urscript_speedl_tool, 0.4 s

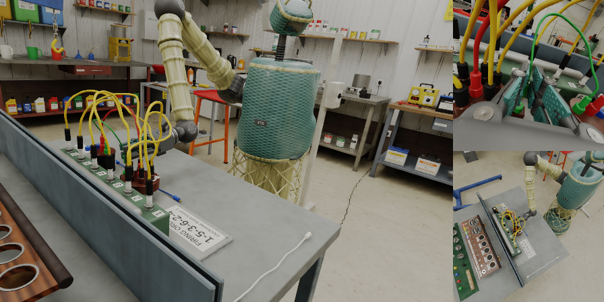R -274 340 846, -69 15 -71, -72 -1 70, 10. Base. Camera 467, 4 34 94, 99 -11 0

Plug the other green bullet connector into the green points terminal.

speedl(in_tool([-0.032, -0.001, -0.013, 0.00, 0.33, -0.02]), a=5)
rq_move(243)
set_base([0.000, 0.000, 0.000])
